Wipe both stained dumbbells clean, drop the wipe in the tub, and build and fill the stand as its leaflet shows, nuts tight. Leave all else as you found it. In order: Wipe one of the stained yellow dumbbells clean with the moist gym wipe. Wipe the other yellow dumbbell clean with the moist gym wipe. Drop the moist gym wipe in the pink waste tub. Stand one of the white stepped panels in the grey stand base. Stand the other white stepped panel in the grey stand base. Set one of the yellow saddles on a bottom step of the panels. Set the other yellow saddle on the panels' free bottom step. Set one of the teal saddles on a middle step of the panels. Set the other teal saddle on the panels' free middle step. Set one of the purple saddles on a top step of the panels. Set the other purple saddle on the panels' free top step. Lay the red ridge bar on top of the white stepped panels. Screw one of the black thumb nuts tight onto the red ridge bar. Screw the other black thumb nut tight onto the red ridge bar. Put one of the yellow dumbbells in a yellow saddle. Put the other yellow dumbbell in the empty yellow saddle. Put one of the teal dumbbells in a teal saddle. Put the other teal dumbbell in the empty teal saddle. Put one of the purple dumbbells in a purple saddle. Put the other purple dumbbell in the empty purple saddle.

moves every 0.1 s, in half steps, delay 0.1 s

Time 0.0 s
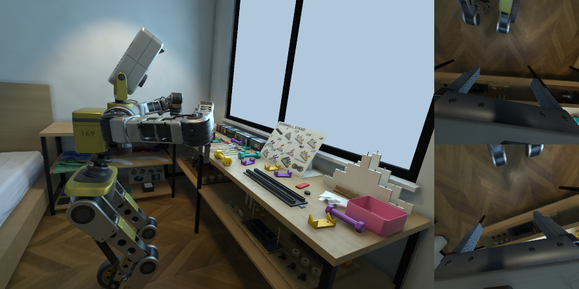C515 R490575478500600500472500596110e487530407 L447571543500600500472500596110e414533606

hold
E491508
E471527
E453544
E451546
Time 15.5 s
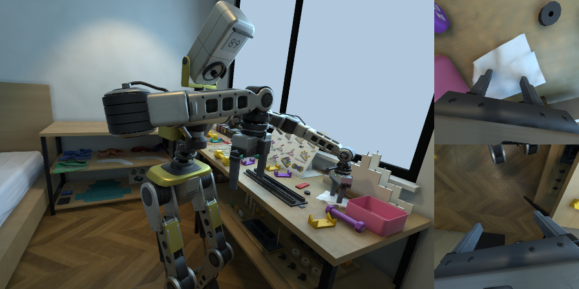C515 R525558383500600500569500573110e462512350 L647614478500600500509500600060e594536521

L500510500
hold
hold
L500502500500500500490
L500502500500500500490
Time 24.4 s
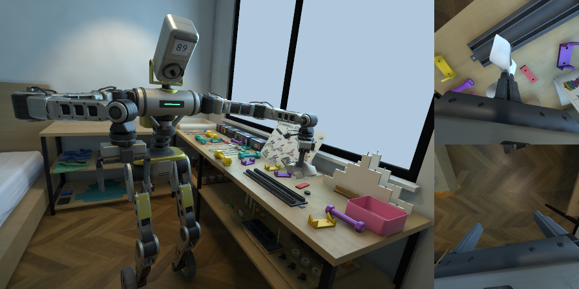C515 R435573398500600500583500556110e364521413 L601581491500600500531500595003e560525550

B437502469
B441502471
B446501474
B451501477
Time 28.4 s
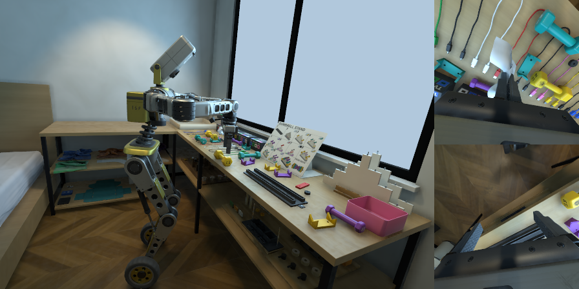C515 R518573512500600500491500600110e471521457 L516581702500600500431500572003e444525694

R500500498 L502500498 B500500507
hold
hold
hold
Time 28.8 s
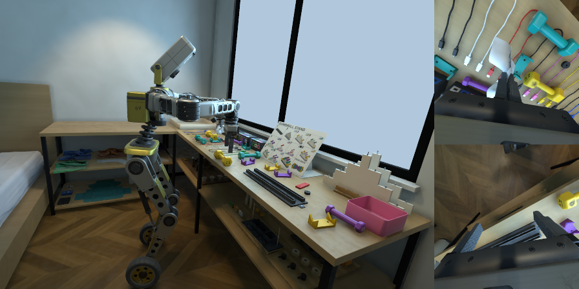C515 R520573514500600500488500599110e474521458 L513581705500600500429500570003e441525695

hold
hold
hold
hold
L502500482500504500500
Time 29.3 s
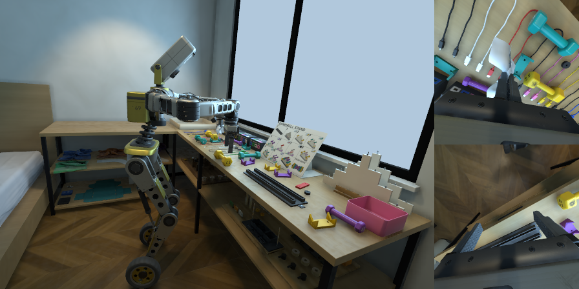C515 R520573514500600500488500599110e474521458 L513581705500600500429500570003e441525695

L505500460500508500500
L505498436500512500500
L507498418500514500500
L509500406500516500500
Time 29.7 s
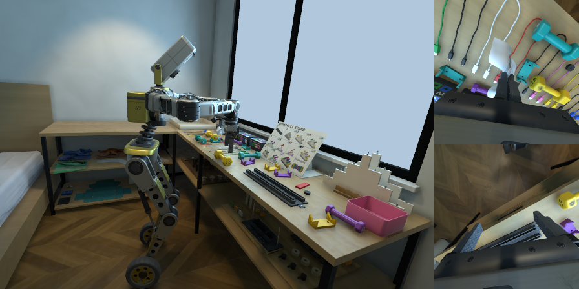C515 R520573514500600500488500599110e474521458 L514581694500600501434500575003e441525695

L510500400500518500500
L510498398498520500500
L512498399498520500500
L512498399500518500500
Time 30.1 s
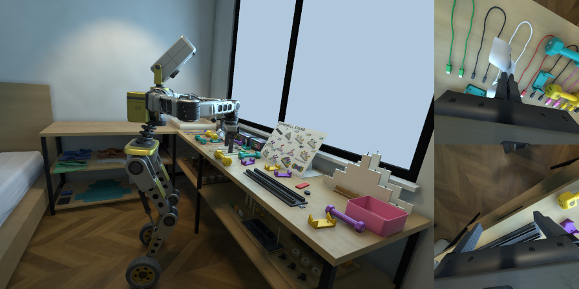C515 R520573514500600500488500599110e474521458 L516580672500600500445500584003e446527693

L510498398500518500500
L510498398500520502500
L510498398500520502500e550500466
L510500400498518500500e549498463
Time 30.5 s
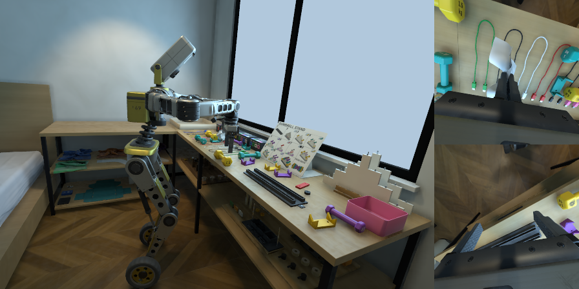C515 R520573514500600500488500599110e474521458 L518580649500600501458499591003e455528687

L510500400498518500500
L510498398500520500500
L512498399500520500500
L510498400498518500500
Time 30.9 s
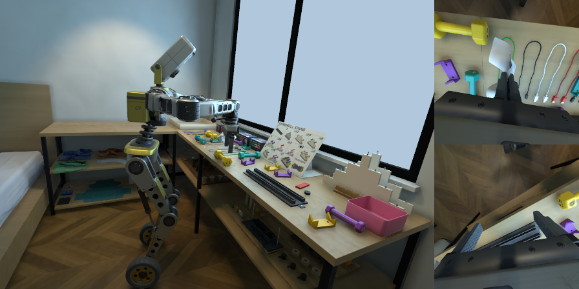C515 R520573514500600500488500599110e474521458 L520580627500600501472499596003e467528678

L510500400498518500500
L510500398500520500500
L510498398500520500500
L510498398500518500500
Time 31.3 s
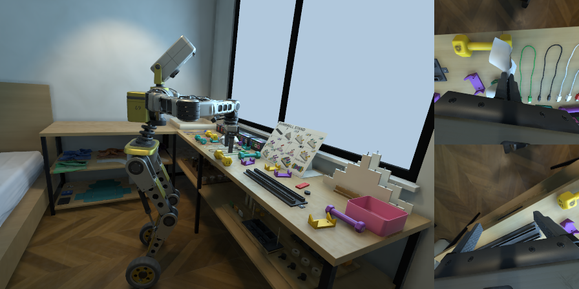C515 R520573514500600500488500599110e474521458 L522580604499600501487499599003e478529663

L510498400498518498500
L512498401498520498500
L511500407500518500500
L507508422500514500500
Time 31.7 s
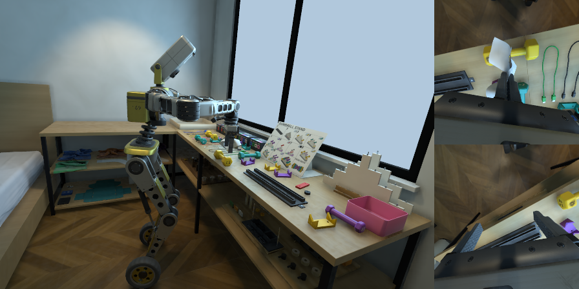C515 R520573514500600500488500599110e474521458 L525579582500600500501500600003e485528645

L504516444500510500500
L504524468498506500500
L502526486498504498500
L500518496
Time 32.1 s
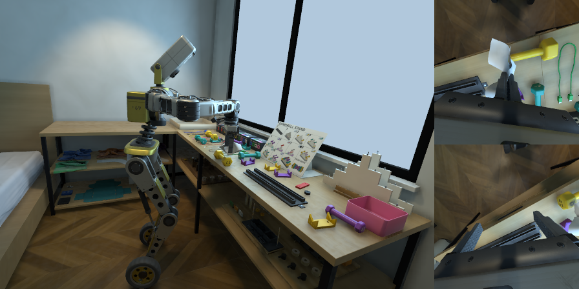C515 R520573514500600500488500599110e474521458 L526583571500600500508500600003e487529632

L500506500500500500500
L500500500
hold
hold
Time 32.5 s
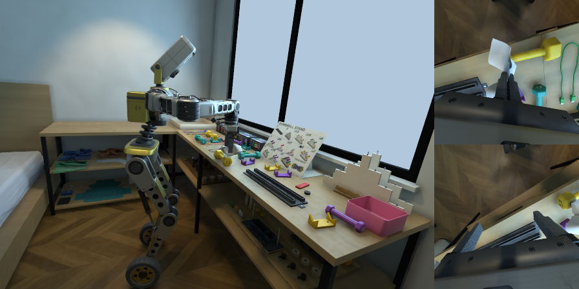C515 R520573514500600500488500599110e474521458 L526585571500600500508500600003e487530632

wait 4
L500512498
L499528494
L497544492
L499552492
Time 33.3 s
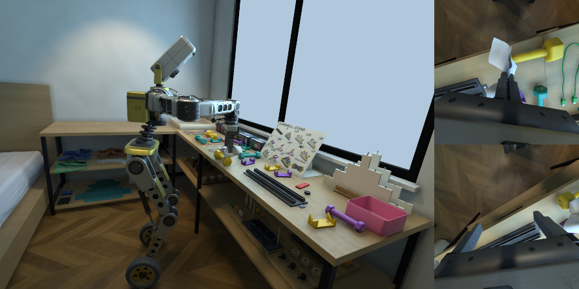C515 R520573514500600500488500599110e474521458 L526588570500600500508500600003e487532631

L499550494
L498540496
L498532498
L498524500
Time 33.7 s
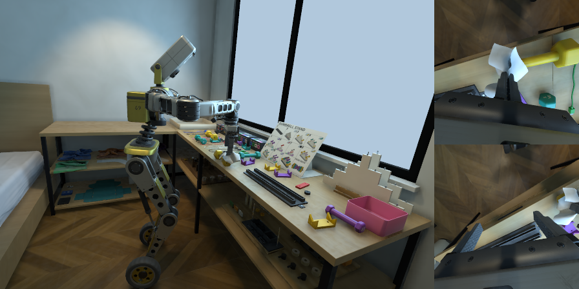C515 R520573514500600500488500599110e474521458 L525598569500600500508500600003e486537629

L495512509
L490506519
L487506525
L487506523
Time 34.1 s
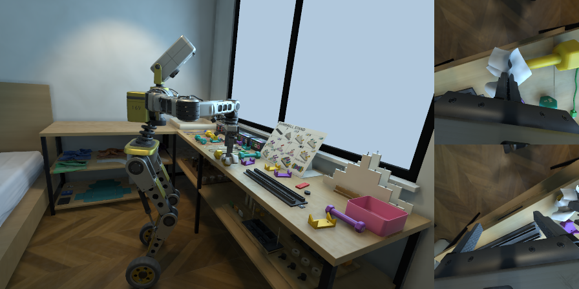C515 R520573514500600500488500599110e474521458 L524601571500600500508500600003e486538631

L496506504
L508506483
L513506471
L511508475
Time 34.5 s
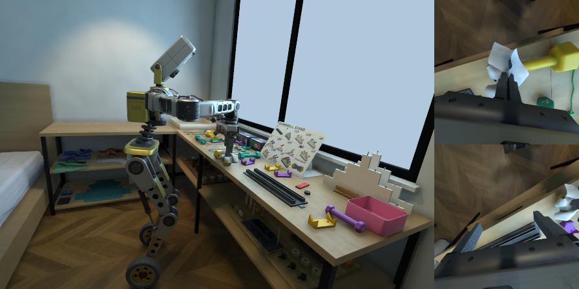C515 R520573514500600500488500599110e474521458 L524601571500600500508500600003e486538632

L502506496
L494506519
L488506531
L489506529
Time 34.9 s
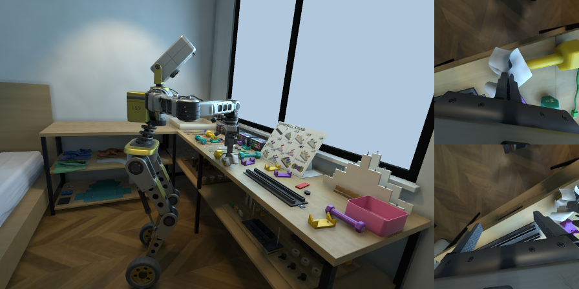C515 R520573514500600500488500599110e474521458 L525601570500600500508500600003e486538630

L497506508
L508506487
L513506475
L511506475
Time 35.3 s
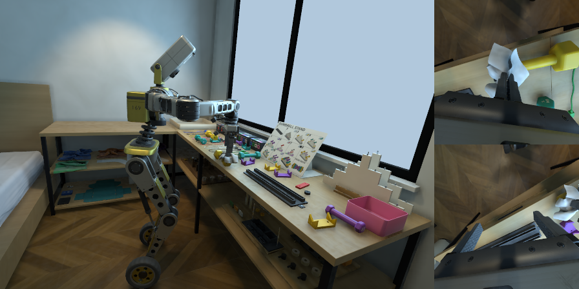C515 R520573514500600500488500599110e474521458 L524601571500600500508500600003e486538632

L503506494
L494506517
L488506531
L488506531
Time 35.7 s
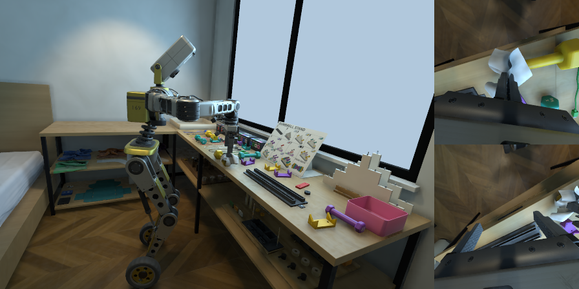C515 R520573514500600500488500599110e474521458 L525601570500600500508500600003e486538630

L497506510
L508506485
L513506473
L511506475
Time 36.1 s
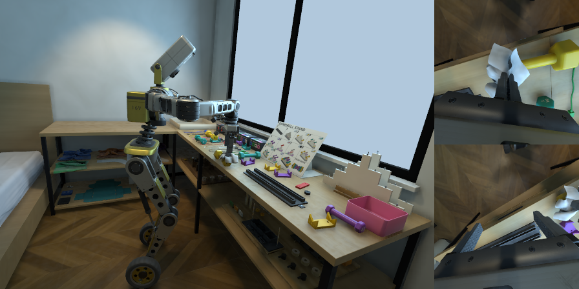C515 R520573514500600500488500599110e474521458 L525601572500600500508500600003e486538632

L502506496
L494506517
L488506531
L488506531
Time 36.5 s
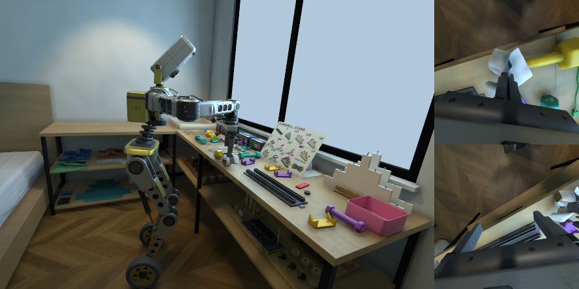C515 R520573514500600500488500599110e474521458 L526601570500600500508500600003e486537630

L492506521
hold
hold
hold
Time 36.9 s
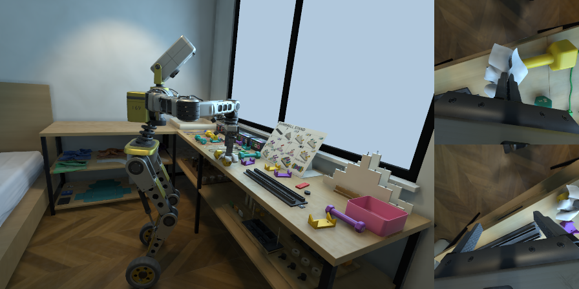C515 R520573514500600500488500599110e474521458 L524601574501600500508500600003e485538635

hold
hold
L500488502
L500466502
L500436502
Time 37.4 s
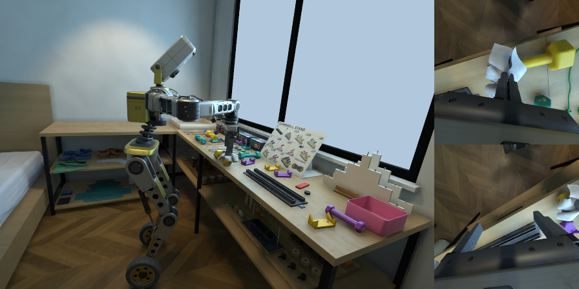C515 R520573514500600500488500599110e474521458 L524599574500600500508500600003e486537635

L500418502
L499426510500498500500e505470511
L495444522500496500500
L493466545500492500500
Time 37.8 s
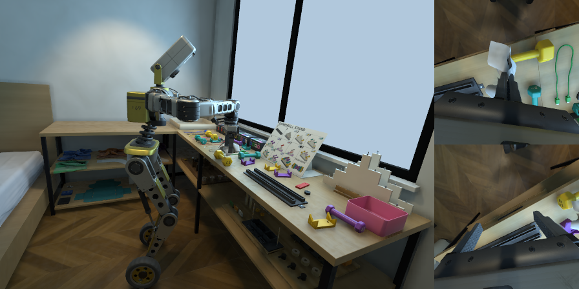C515 R520573514500600500488500599110e474521458 L524583576500600500507500600003e487530637

L492482566500488500500
L488496585500484502500
L486500599500482502500
L484500605500480500500
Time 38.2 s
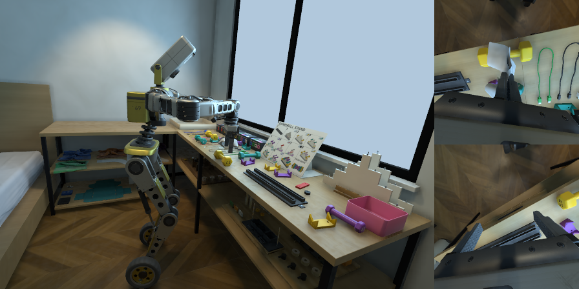C515 R520573514500600500488500599110e474521458 L522579592500600500497500600003e484528650

L484500605502480500500
L486500605502480500500
L486500605500480502500
L484500607500480502500
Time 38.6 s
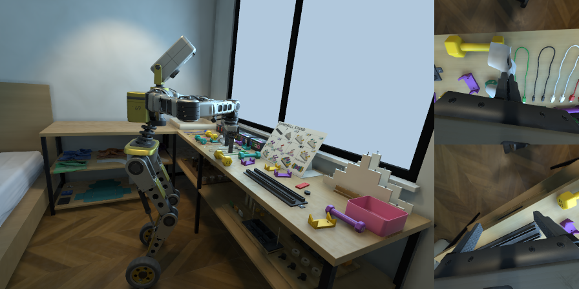C515 R520573514500600500488500599110e474521458 L518579615500600500481500598003e474528669

L486500607502480500500
L486500605502480500500
L486500605500480500500
L484500605500480500500
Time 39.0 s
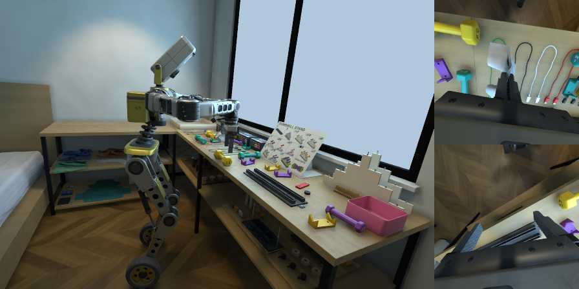C515 R520573514500600500488500599110e474521458 L515579639500600500466500594003e461528683

L484500605500480500500
L486500605500480500500
L486500605500480500500
L486500605502480500500
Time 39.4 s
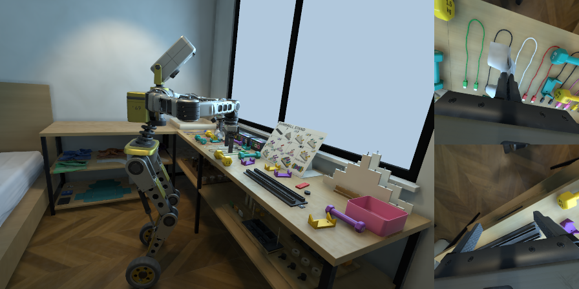C515 R520573514500600500488500599110e474521458 L511579663500600500452500588003e447526692

L486500605502480500500
L486500607500480500500
L486500607500480500500
L486500605502480500500
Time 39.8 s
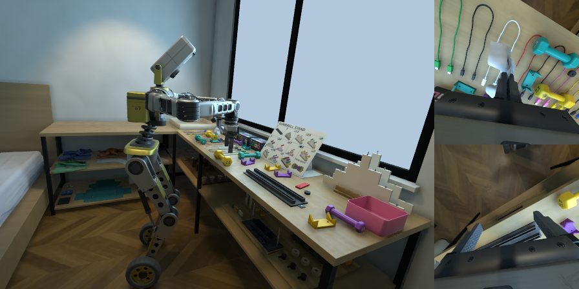C515 R520573514500600500488500599110e474521458 L508579687500600500439500579003e437525696

L486500605502480500500
L484500605500480500500
L484500605500480500500
L486500605502480500500
